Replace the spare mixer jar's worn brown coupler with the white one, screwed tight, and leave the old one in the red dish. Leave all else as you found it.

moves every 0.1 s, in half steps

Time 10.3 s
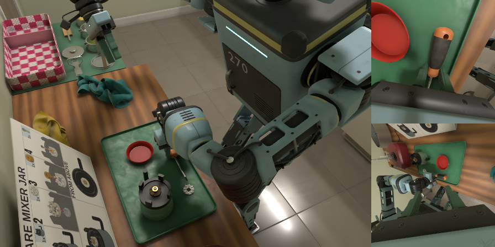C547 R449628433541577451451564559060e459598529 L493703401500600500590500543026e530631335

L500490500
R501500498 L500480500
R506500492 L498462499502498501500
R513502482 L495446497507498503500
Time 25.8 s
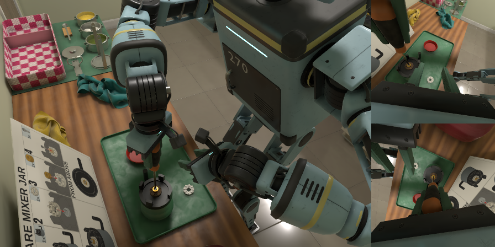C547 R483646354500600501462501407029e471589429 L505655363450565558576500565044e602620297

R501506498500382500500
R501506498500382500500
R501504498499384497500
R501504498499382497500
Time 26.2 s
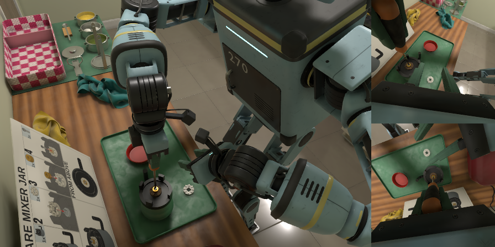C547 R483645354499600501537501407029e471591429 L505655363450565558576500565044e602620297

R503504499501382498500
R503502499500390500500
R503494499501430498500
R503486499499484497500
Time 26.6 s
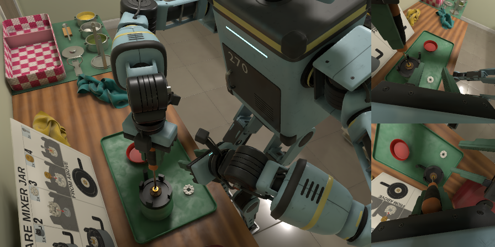C547 R483645354499600500594501466029e471593429 L505655363450565558576500565044e602620297

R502486501498544499500
R501492503500592500500e501484503
R502496501500612500500e504484500
R501498498500614500500
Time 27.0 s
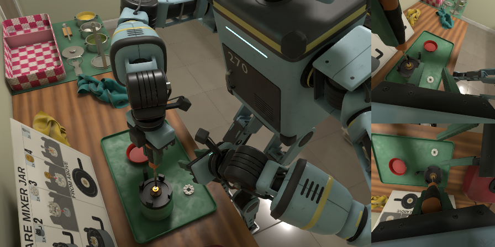C547 R483643354500600500561500421029e471590430 L505654363450565558576500565044e602620297

R501500498498616499500
R502502501498616499500
R500498500500616500500
R501498498500616500500
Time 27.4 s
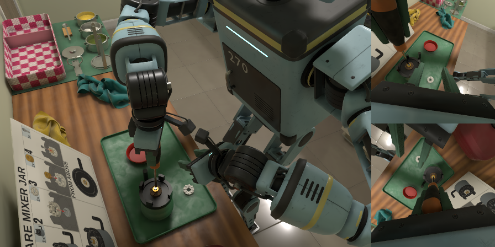C547 R483643354500600500479500402029e471588430 L505655363450565558576500565044e602620297

R501500498500616500500e505484498
R499500497498616499500
R498500499498616499500
R498498499500616500500
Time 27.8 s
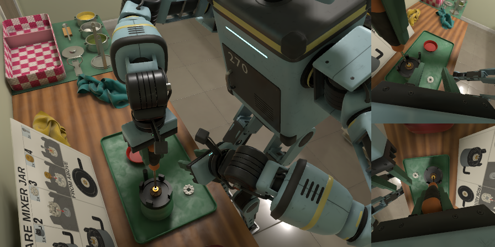C547 R483643353500600500411500454029e472586429 L505654363450565558576500565044e602620297

R500500500500616500500
R498500499499616502500
R498500499500616500500
R498498499500616500500e509482500
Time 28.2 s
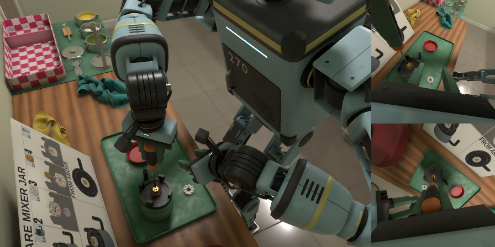C547 R483643353500600500404500529029e473583429 L505655363450565558576500565044e602620297

R497500501500614500500
R500498500497616501500
R500500500500616500500
R499498502500616500500
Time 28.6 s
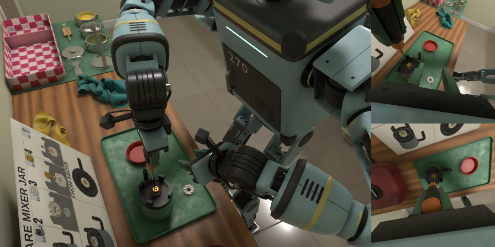C547 R483643353500600500472500596029e475580429 L505655363450565558576500565044e602620297

R499500502500616500500
R499500502500606500500e513476501
R500500500498566499500
R500498500500524500500
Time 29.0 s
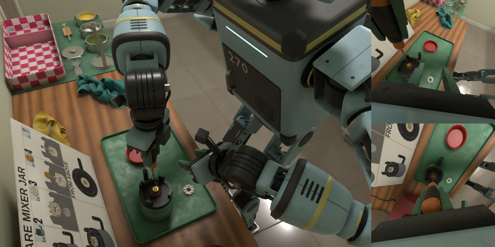C547 R483643353500600500542500591029e477576429 L505654363450564558576500565044e602620297

hold
R498500499500500500500
R500502500
R501512503
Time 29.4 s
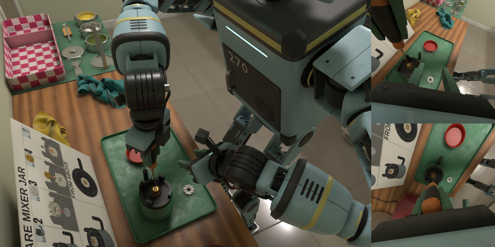C547 R483643353500600500544500590029e477576429 L505655363450565558576500565044e602620297

R501520503500492500500
R500514500500450500500
R500506500500406500500
R500504500500388500500
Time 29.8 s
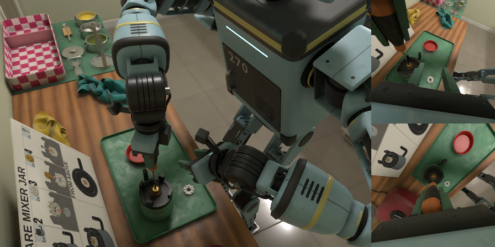C547 R483646354500600500509500600029e475578429 L505655363450565558576500565044e602620297

R500504500500384500500
R502504501502384501500
R502504501501382503500
R499504502500382500500
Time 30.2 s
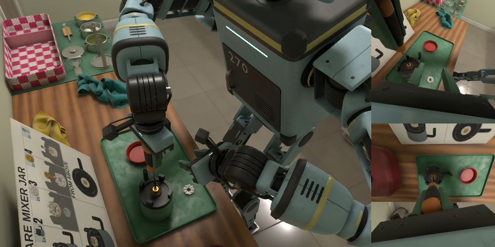C547 R483645354500600500430500571029e473582429 L505655363450565558576500565044e602620297

R497504501500382500500
R498504499502384501500
R500504500502384501500
R500504500499382502500
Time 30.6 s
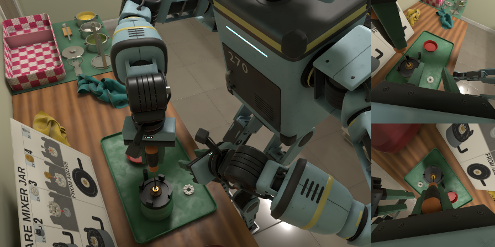C547 R483645354500600500400500502029e472586429 L505655363450565558576500565044e602620297

R500504500500382500500
R498504499500382500500
R498504499500384500500
R500504500500384500500
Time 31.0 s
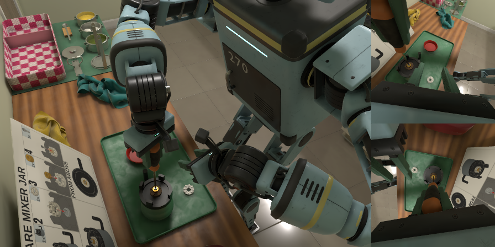C547 R483645354500600500443500418029e471589430 L505655363450565558576500565044e602620297

R501504498499382502500e498506499
R501504498499382502500
R501504498500382500500
R501504498500382500500
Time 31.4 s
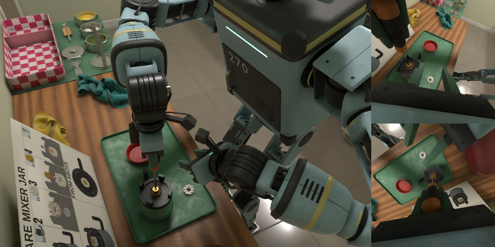C547 R483645354500600500517500401029e471590430 L505655363450565558576500565044e602620297

R501504498500384500500
R501504498500384500500
R501502498500390500500
R501494498501432498500
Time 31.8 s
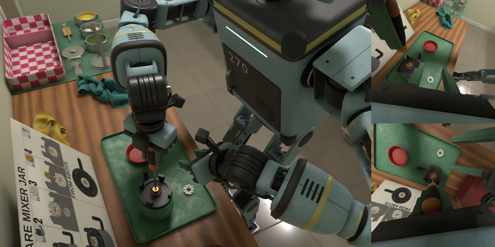C547 R483645354499600500591501458029e470592429 L505655363450565558576500565044e602620297

R501486498499482497500
R502486501498544499500
R501492503500592500500
R502496501500612500500e504484502
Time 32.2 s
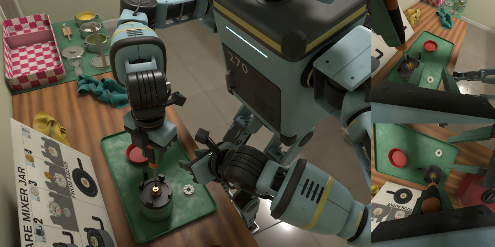C547 R483643354500600500577500437029e470591430 L505654363450565558576500565044e602620297

R503498499500614500500
R503500499500614500500
R500500500498616499500
R498498499498616499500
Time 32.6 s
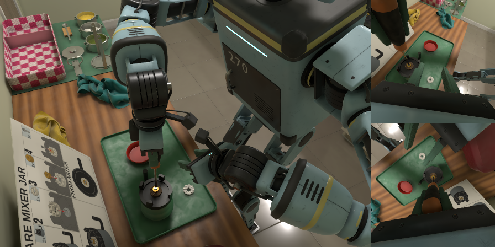C547 R483643354500600500512500401029e471589430 L505655363450565558576500565044e602620297

R500498500498616499500
R501500498500616500500e507482499
R501500498500614500500
R501500498498616499500
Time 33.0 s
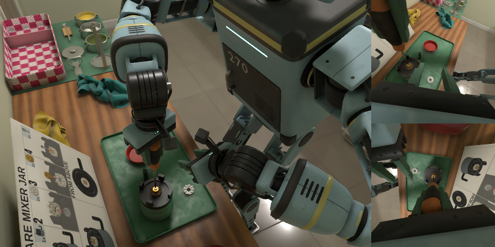C547 R483643354500600500431500427029e472585429 L505655363450565558576500565044e602620297

R498500499498616499500
R496498500500616500500
R498498499500616500500
R500500500498616499500
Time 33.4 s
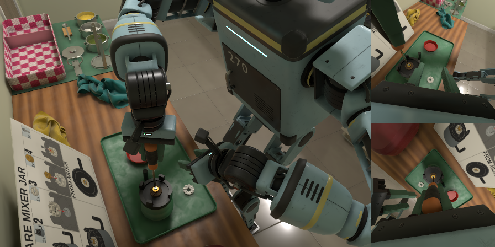C547 R483643353500600500401500517029e473583429 L505655363450565558576500565044e602620297

R500500500498616499500
R497500501500616500500e509480500
R497500501500616500500
R500498500500616500500
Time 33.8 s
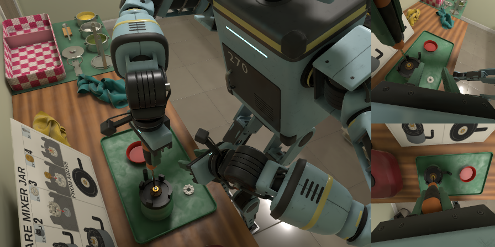C547 R483643353500600500451500587029e474580429 L505655363450565558576500565044e602620297

R500498500500616500500
R499500502498616499500
R499500502498606499500
R499498502500566500500
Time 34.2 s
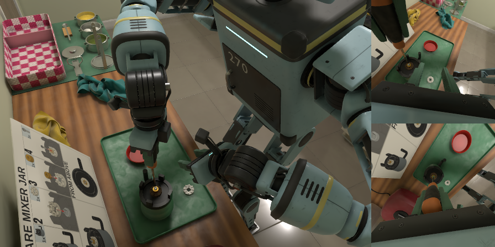C547 R483643354500600500524500597029e476576430 L505655363450564558576500565044e602620297

R500498500500524500500
hold
hold
R501504498
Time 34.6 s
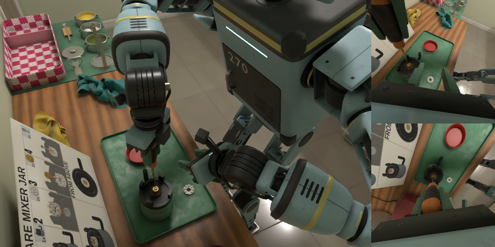C547 R483643354500600500543500590029e476576429 L505655363450565558576500565044e602620297

R501510498
R503514499500502500500
R500514500500494500500
R500510500500452500500
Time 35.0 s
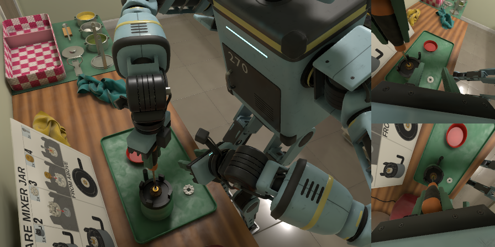C547 R483645353500600500537500593029e476577429 L505654363450565558576500565044e602620297

R500504500500408500500
R500504500500386500500
R500504500500382500500e492512503
R500504500500382500500
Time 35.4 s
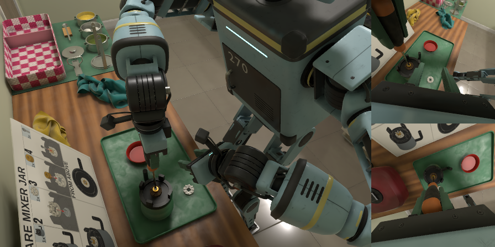C547 R483645354500600500456500590029e474580429 L505655363450565558576500565044e602620297

R502504501502382501500
R500504500502382501500
R500504500500382500500
R500504500500382500500
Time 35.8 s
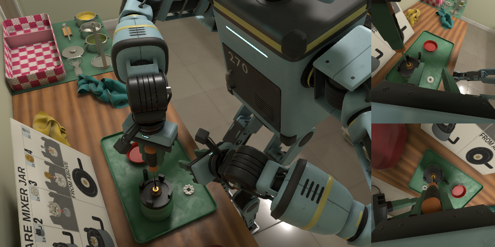C547 R483645354500600500406500534029e473584429 L505655363450565558576500565044e602620297

R500504500500384500500
R498504499500384500500
R498504499500382500500
R498504499500382500500
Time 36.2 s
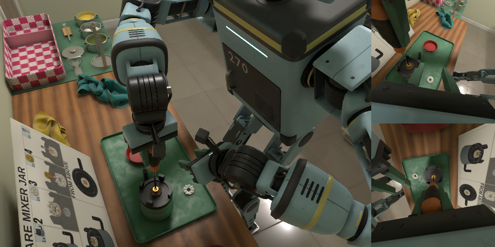C547 R483645354500600501420500440029e472587429 L505655363450565558576500565044e602620297

R498506499498382499500
R498506499498384499500
R501506498500384500500
R502506496500382500500
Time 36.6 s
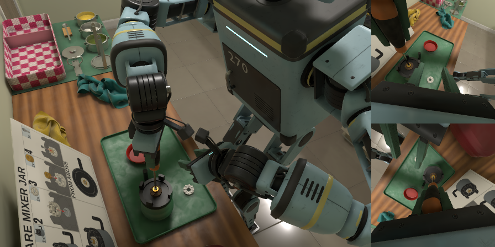C547 R483645354500600500495500400029e471590429 L505655363450565558576500565044e602620297

R501506498500382500500e497506501
R501506498498382499500
R501506498499382497500
R501506498501384498500
